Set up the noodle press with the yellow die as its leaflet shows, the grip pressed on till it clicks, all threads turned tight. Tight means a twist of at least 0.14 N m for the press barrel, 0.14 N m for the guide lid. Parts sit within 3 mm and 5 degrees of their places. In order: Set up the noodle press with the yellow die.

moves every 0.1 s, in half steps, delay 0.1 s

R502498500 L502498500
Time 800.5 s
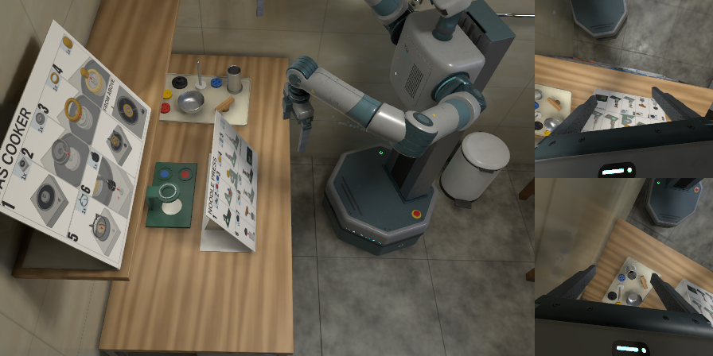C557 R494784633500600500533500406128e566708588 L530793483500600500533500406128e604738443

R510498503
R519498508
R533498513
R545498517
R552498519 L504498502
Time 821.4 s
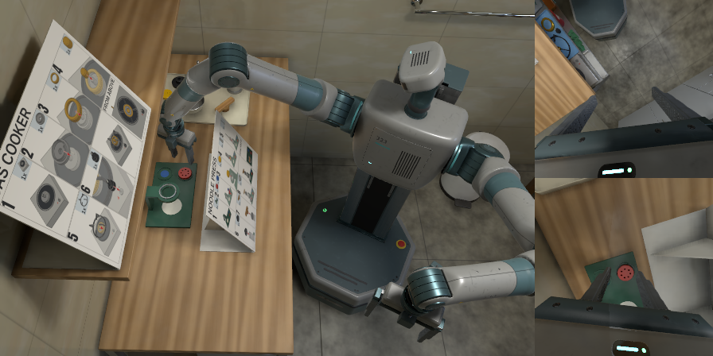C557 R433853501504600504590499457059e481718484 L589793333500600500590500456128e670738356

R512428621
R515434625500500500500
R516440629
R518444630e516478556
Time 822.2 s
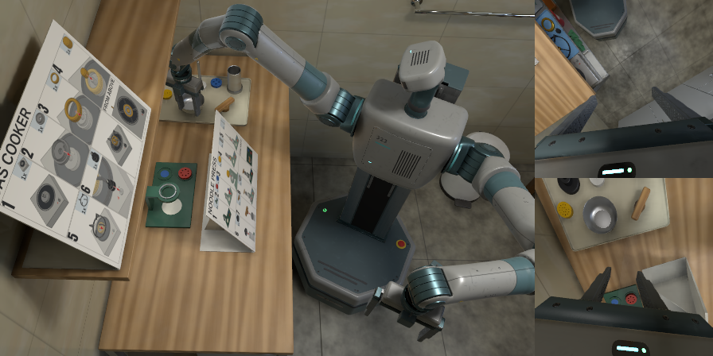C557 R438832541503600503590498457059e488707505 L589793333500600500590500456128e670738356

R521458633e473528506
R524460635501500502500e466534514
R526462636e466538526
R528466635e459546532
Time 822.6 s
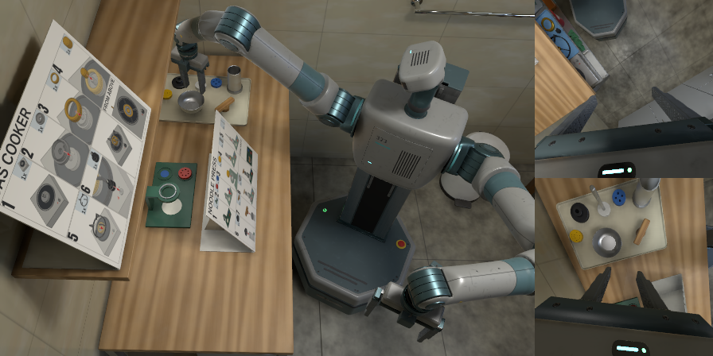C557 R441825563502600502590499457059e485711507 L589793333500600500590500456128e670738356

R530470635498500501500e461550544
R531478637e460558555
R533488636e460564565
R535500636501500502500e455578569
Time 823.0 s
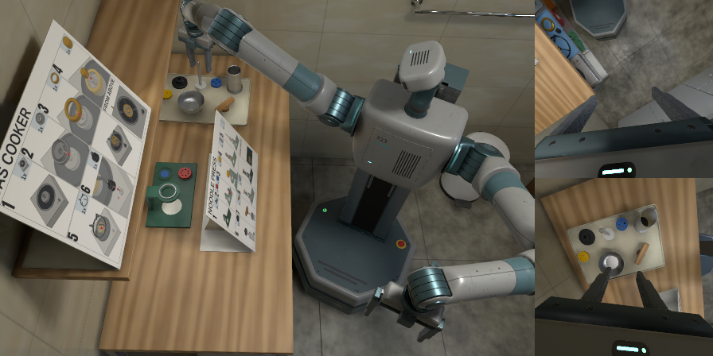C557 R446820585502600501590499457059e479718515 L589793333500600500590500456128e670738356

R537522629e456586571
R536548619501500502500e454600573
R532578597e462598569
R525604572501500502500e463602554
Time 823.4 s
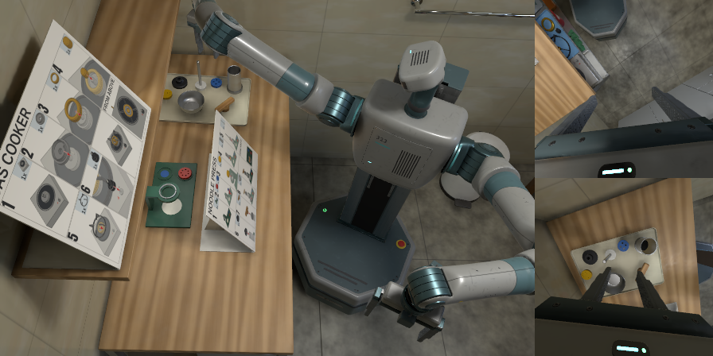C557 R451823606502600501590499457059e472731527 L589793333500600500590500456128e670738356

R518622547e471592544
R512630526501500502500
R508632512
R505628505
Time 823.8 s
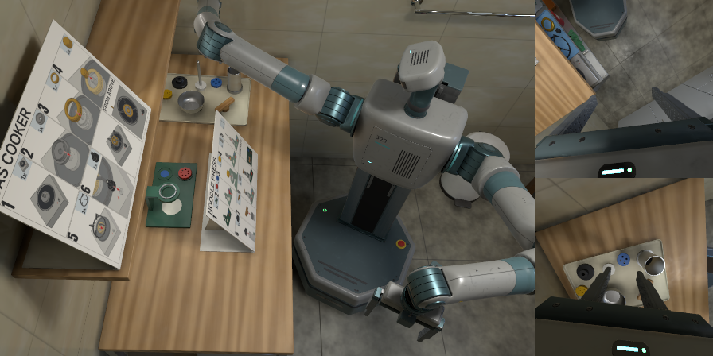C557 R454841615501600500590499457059e467747536 L589793333500600500590500456128e670738356

R504614501499500502500
R502594501
R502566499
R502538499
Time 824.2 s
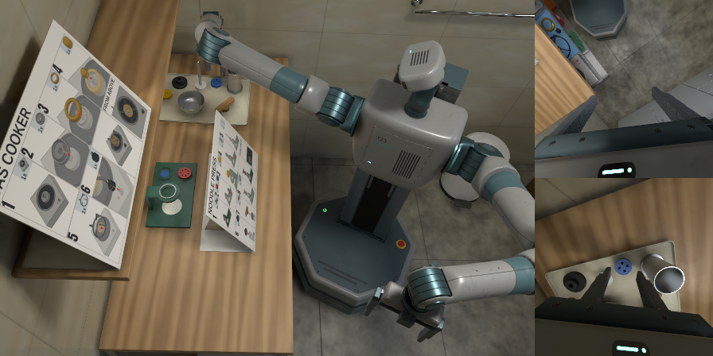C557 R455861616501600500590499457059e466756541 L589793333500600500590500456128e670738356

hold
hold
hold
hold
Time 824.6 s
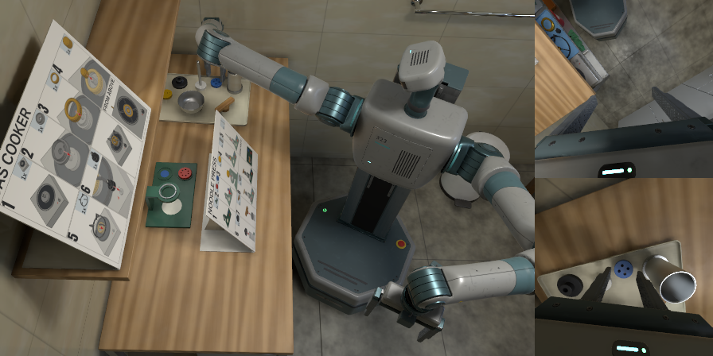C557 R454866616500600500590500457059e466758543 L589793333500600500590500456128e670738356

R502516501
R502534501
R502544501
R502540501
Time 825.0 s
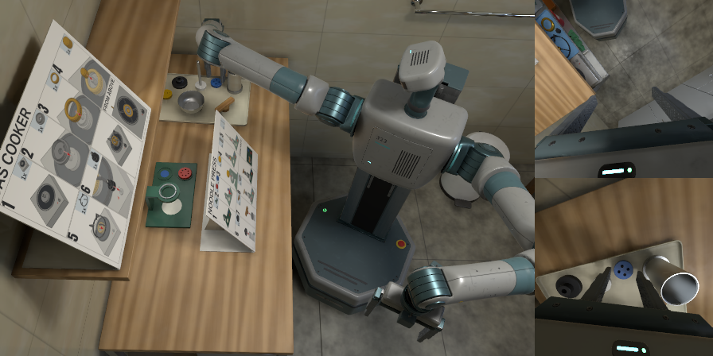C557 R455868616500600500590500457059e466759543 L589793333500600500590500456128e670738356

R501526502
hold
hold
R502498501500500500481
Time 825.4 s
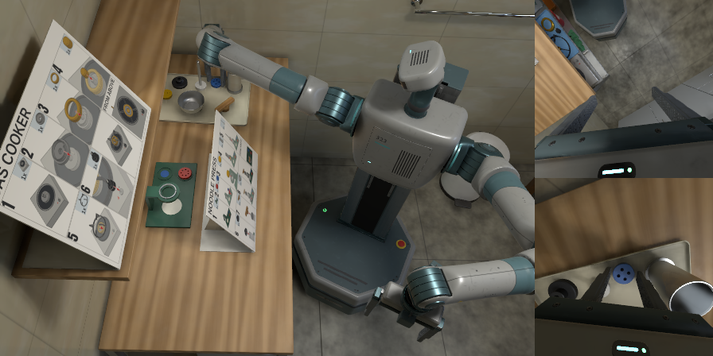C557 R454874616500600500590500457059e466762545 L589793333500600500590500456128e670738356

hold
hold
hold
hold
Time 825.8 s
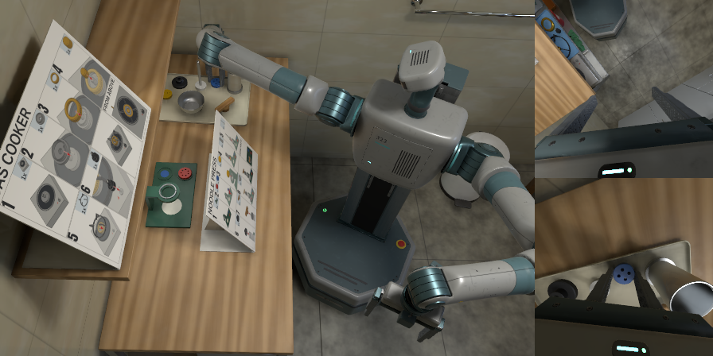C557 R454874616500600500590500457049e466762545 L589793333500600500590500456128e670738356

R502498499500500500491
hold
hold
hold
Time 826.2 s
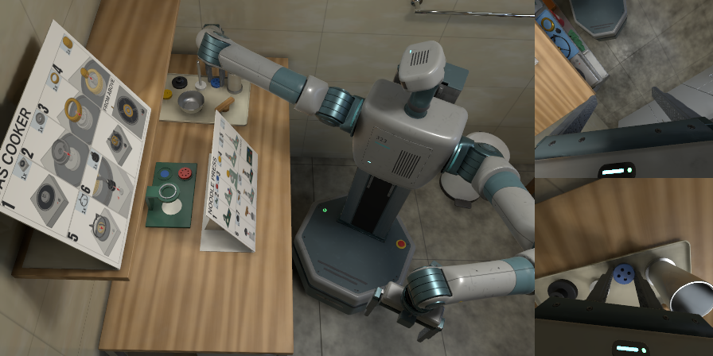C557 R454874616500600500590500457049e466762545 L589793333500600500590500456128e670738356

R502470501
R502440501
R502402501
R504380499
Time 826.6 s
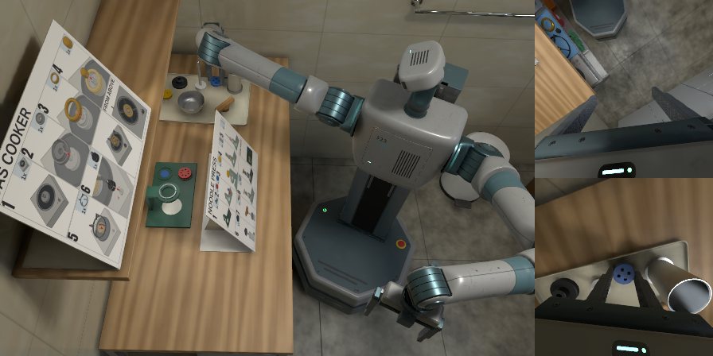C557 R454871616500600500590500457049e466760544 L589793333500600500590500456128e670738356

R502364499500502500500
R504360499e509438466
R502358493499506498500
R501360483
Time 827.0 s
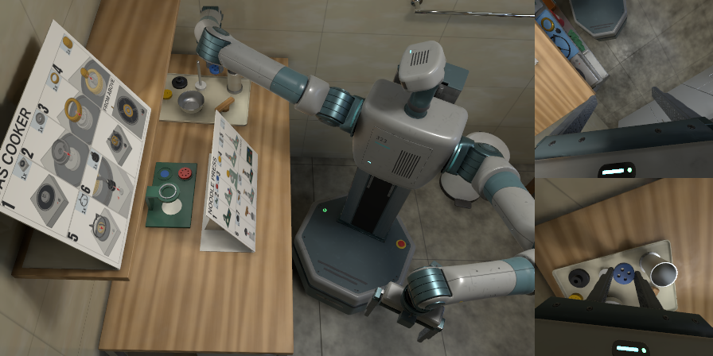C557 R454850616500600500590500456049e466751538 L589793333500600500590500456128e670738356

R497368459499506498500
R492382436500506500500
R484408407500508500500
R480436387498506501500
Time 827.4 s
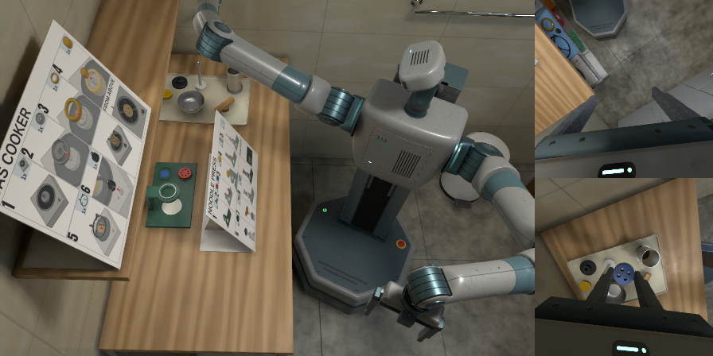C557 R454828611501600501588500453049e468741529 L589793333500600500590500456128e670738356

R474468374498506501500
R473492368498506499500
R470514365498506499500
R468526366498506499500
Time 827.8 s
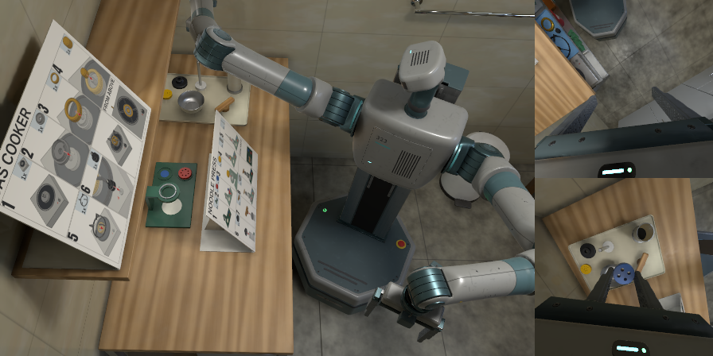C557 R449821591500600501586500450049e469733511 L589793333500600500590500456128e670738356

R467536368498506501500
R465540371498506501500
R466546373498506501500e509514402
R464548375500506500500e511518407
